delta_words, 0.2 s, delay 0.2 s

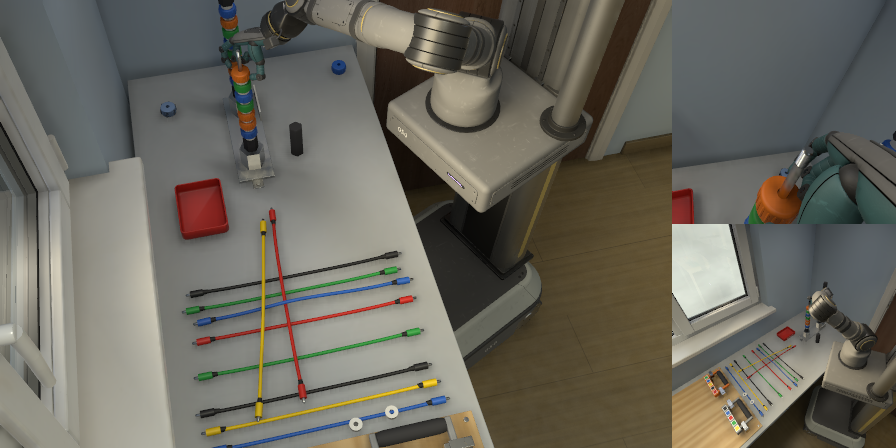R -188 1067 1089, -24 91 -33, -82 0 58, 30, tips 12 10 91, 13 68 92, 5 37 57. Base. Camera 1344, 0 82 57, 100 0 0

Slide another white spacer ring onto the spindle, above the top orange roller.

R right 16 up 6 away 14 ccw 1 close 3t501503500i500498500m500500505 B500500500
